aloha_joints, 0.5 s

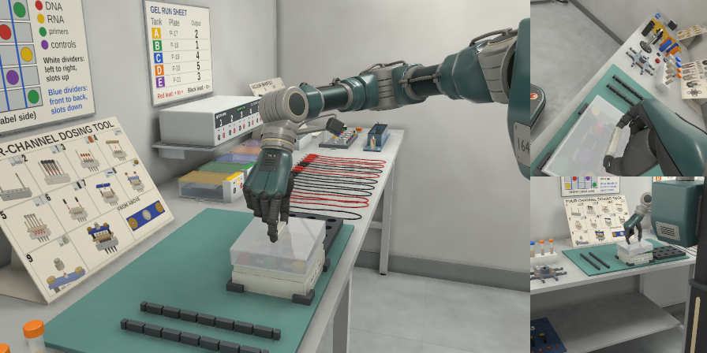R joints 66 65 -73 114 93 -62 -29, 448 -165 117, -4 -11 -99, 29 95 -12, 29, tips 15 16 124, 15 76 126, 6 45 63, -10 42 56, -22 42 51. Torso joints 695. Camera 420 603 439, 6 -96 -28, -100 -6 -2
[1.144, 1.141, -1.282, 1.993, 1.624, -1.081, -0.514, 0.31, 0.015, 0.016, 0.124, 0.015, 0.076, 0.126, 0.006, 0.045, 0.063, -0.010, 0.042, 0.056, -0.022, 0.042, 0.051, 0.695]

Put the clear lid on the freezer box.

[1.067, 1.203, -1.266, 1.977, 1.707, -0.969, -0.647, 0.14, 0.016, 0.029, 0.122, 0.017, 0.062, 0.123, 0.006, 0.045, 0.063, -0.011, 0.042, 0.056, -0.022, 0.042, 0.050, 0.695]
